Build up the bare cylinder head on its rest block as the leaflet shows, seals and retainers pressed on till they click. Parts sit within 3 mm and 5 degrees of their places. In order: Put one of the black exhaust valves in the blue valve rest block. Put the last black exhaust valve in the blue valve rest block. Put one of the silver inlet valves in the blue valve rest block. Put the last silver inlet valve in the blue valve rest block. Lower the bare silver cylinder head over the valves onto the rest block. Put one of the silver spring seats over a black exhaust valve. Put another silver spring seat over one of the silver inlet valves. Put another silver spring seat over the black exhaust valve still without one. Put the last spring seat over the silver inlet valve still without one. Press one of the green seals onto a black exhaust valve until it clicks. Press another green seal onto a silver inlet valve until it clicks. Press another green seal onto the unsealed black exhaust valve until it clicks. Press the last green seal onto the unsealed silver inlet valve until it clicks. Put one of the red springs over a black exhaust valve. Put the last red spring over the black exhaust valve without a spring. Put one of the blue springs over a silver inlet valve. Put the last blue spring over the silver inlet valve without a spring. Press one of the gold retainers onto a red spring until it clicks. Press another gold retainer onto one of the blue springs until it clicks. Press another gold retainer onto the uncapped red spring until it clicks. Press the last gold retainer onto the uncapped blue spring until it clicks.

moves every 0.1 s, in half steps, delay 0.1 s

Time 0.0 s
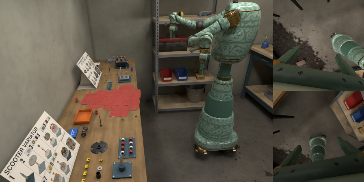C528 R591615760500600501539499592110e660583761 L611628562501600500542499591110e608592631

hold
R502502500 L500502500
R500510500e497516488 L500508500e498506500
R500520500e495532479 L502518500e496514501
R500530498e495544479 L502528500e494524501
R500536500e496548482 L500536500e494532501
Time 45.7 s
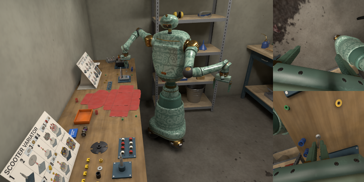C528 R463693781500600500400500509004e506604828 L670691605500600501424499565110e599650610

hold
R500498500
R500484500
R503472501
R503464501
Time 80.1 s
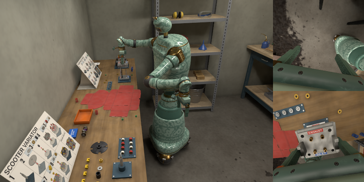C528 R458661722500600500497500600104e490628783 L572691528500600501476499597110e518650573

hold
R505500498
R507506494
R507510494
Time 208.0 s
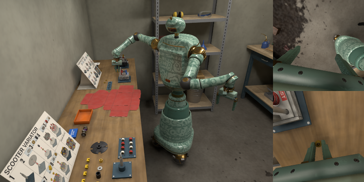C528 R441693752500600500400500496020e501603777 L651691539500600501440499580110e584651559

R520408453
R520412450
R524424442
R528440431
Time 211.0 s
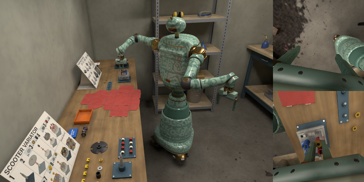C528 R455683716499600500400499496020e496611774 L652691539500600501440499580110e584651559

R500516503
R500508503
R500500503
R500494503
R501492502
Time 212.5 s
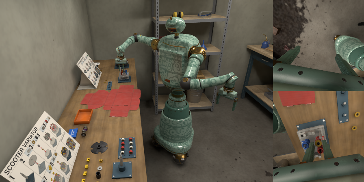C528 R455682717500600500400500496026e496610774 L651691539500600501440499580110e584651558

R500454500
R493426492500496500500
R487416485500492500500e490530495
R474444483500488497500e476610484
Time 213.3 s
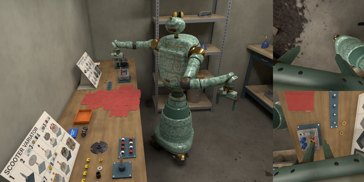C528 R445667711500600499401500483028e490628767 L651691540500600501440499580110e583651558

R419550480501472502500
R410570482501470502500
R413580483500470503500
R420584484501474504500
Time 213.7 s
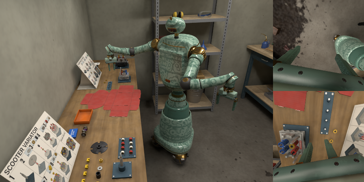C528 R426680707501600499408500461038e482646747 L651691539500600501440499580110e584651558

R426586485501474504500
R441570487503478503500
R458552491503484503500
R478526496
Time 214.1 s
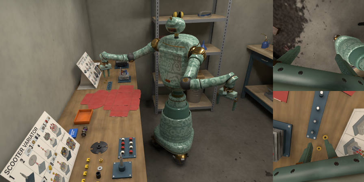C528 R414694704501600500415501448038e480653731 L651691539500600501440499580110e584651558

hold
R497502500500498503500
hold
hold
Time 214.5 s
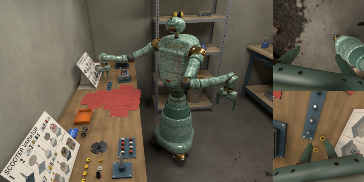C528 R413696704500600500416500446038e479653730 L651691539500600501440499580110e584651558

R494514500500500500496
R487530498
R482542494
R482542494
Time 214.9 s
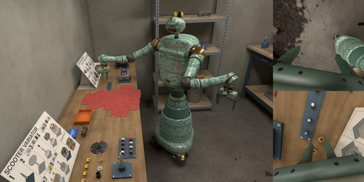C528 R411701703500600500416500446034e479653727 L651691539500600501440499580110e584651558

R489536496
R496528498
R498514501
hold
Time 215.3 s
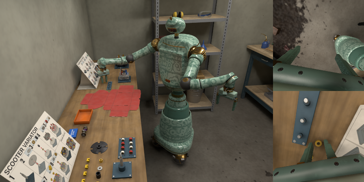C528 R409707703500600500416500446034e478653724 L651691539500600501440499580110e584651558

R500500500
R502500499501500502466
hold
hold
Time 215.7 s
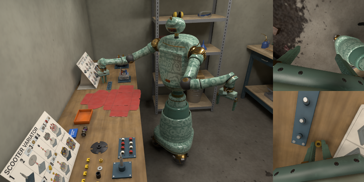C528 R409707703500600500416500446020e478653724 L651691539500600501440499580110e584651558

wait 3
R504480502499502498500
R512462505499504498500
R536442511500510500500
R560434517500516500500
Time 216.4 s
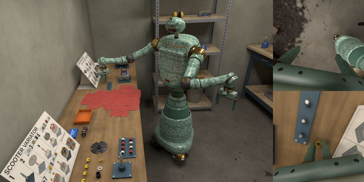C528 R410704703500600500415500447020e479653726 L651691539500600501440499580110e584651558

R572426519499518498500
R577422521499520496500
R577422521499520496500e515446596
R578426520499520496500e513424597
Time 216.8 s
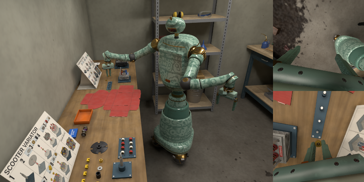C528 R423689707498600500409498458020e484654742 L651691539500600501440499580110e584651558

R582428521499520496500e519420592
R584438520499522496500e524426580
R578460520499522496500e529440567
R572484519499520496500e534446561
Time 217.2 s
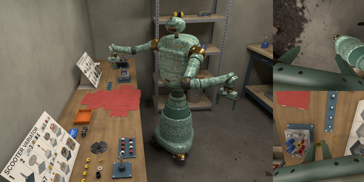C528 R441673711498600500403498474020e490636764 L651691539500600501440499580110e584651559

R570496519499518496500e537462552
R572500519500518497500e541494541
R577506521500520497500e546528532
R571514521500520497500
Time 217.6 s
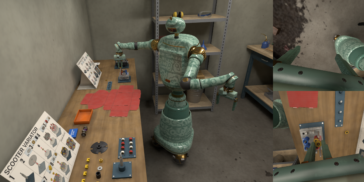C528 R456672715499600500401499487020e498634773 L651691539500600501440499580110e584651559

R550522515500514500500
R529526509500508500500
R511516504
hold
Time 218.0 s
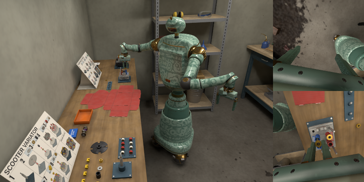C528 R465676717499600500400499495020e504640776 L651691539500600501440499580110e584651559

hold
hold
R502510499
R503518497
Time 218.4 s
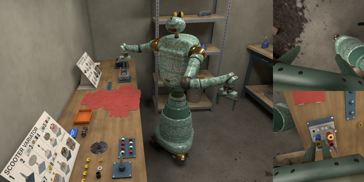C528 R465677717499600500400499496020e504641776 L651691539500600501440499580110e584651559

R502520499
R500518500
R500512500
hold
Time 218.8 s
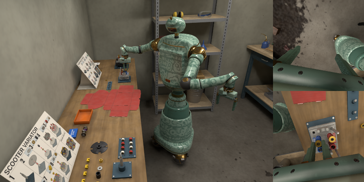C528 R466681717500600500400500496020e505643775 L651691539500600501440499580110e584651559

hold
hold
R500508500
R500518500
R501524502
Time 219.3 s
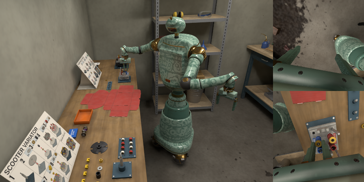C528 R465682717500600500400500496020e505644775 L651691539500600501440499580110e584651559

R503524500
R501526502
hold
hold
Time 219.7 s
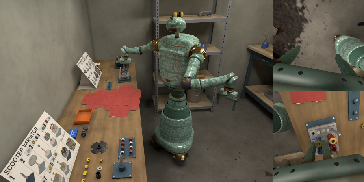C528 R465683717498600500400498496020e506646774 L652691539500600501440499580110e584651559

hold
R501516502
R501508502
R501500502
R501494502
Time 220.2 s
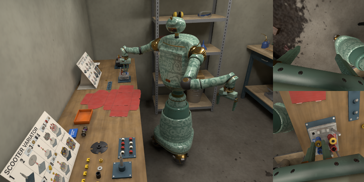C528 R465683717499600500400499496020e506645775 L651691539500600501440499580110e584651559

hold
hold
hold
R501494502502500499510
R501494502502500499507
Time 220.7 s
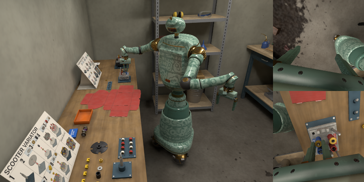C528 R465683717500600500400500496020e506645775 L651691539500600501440499580110e584651559

hold
hold
hold
hold
hold
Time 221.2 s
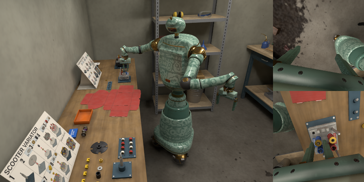C528 R465682717500600500400500496027e505644775 L651691539500600501440499580110e584651559

R500482500e496494501
R496464501
R474448501500494500500
R452448499500490500512
R428464499498484501500
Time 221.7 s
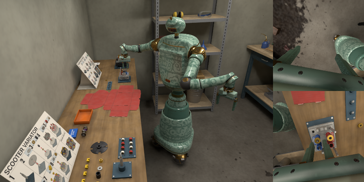C528 R462674717500600500400500493027e500636775 L651691539500600501440499580110e584651559

R413488501498482501500e459460477
R408506503498482501500e460490466
R410518504500482503500e463532455
R412532502500482503500e464562441
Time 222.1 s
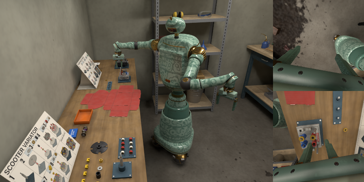C528 R445672718501600500402500481039e492633768 L651691539500600501440499580110e584651559

R412548500501482502500e467574428
R414560498501482502500
R421568497500482503500
R426570501500484503500
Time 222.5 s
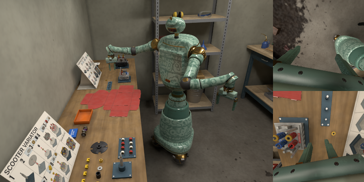C528 R427683718501600500405501469039e486647752 L651691539500600501440499580110e584651558

R429572501503484503500
R441564499503486503500
R456548498503490503500
R473528500501494504500
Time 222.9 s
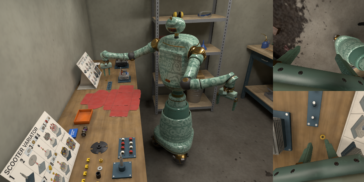C528 R413696718501600500409501459039e481651738 L651691539500600501440499580110e584651558

R489514499
hold
hold
hold
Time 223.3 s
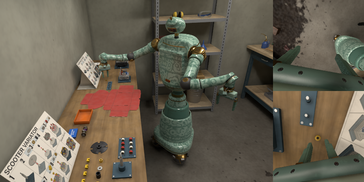C528 R411699719500600500409500458039e481651736 L651691539500600501440499580110e584651558

R500512497500500500496
R503524495
R505530493
R505530496
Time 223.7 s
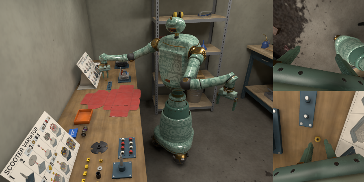C528 R411701718500600500409500458035e481652736 L651691539500600501440499580110e584651559

R503526497
R502522499
hold
hold
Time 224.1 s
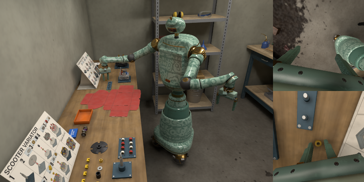C528 R412707717500600500409500458035e482654735 L651691539500600501440499580110e584651559

hold
R501500502500500500466
hold
hold
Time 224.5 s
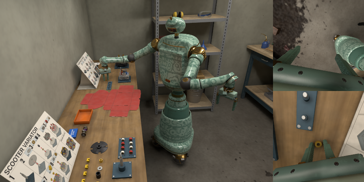C528 R412707717500600500409500458020e482654735 L651691539500600501440499580110e584651559

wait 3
R506480500500502500500
R515460502500504500500
R536438508500510500500
R556426510499514498500
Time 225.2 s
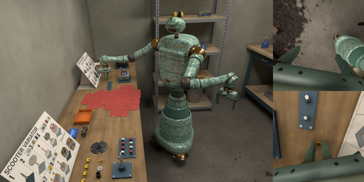C528 R413704717499600500409500459020e482654737 L651691539500600501440499580110e584651559

R567418513499518498500
R573416514499520496500
R577416512499520496500
R578418514499520496500
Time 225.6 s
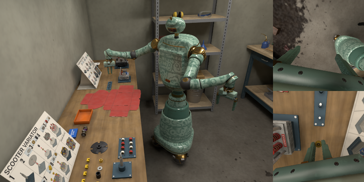C528 R427685720498600500404499472020e489646758 L651691539500600501440499580110e584651559

R581424517499520496500e529412579
R586432513499522496500e538432568
R589468510499522496500e545484548
R586502513499522496500e551522538
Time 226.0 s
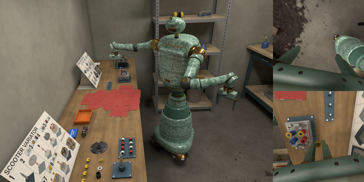C528 R444670722499600500401499487020e496634772 L651691539500600501440499580110e584651559

R559528513500516497500e541534523
R525536507
R507528502
hold
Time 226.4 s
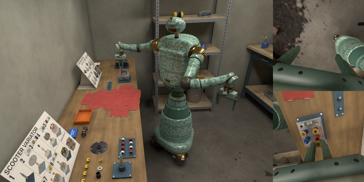C528 R454676724500600500400500495020e502641774 L651691539500600501440499580110e584651558

hold
hold
hold
R500508500
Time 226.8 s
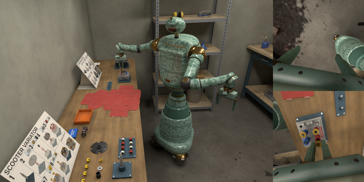C528 R454677724500600500400500495020e502641774 L651691539500600501440499580110e584651559

R503518500
R503522500
R503518500
R500510500
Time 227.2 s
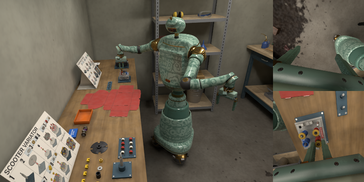C528 R454680724500600500400500495020e503643774 L651691539500600501440499580110e584651559

hold
hold
hold
R501508502
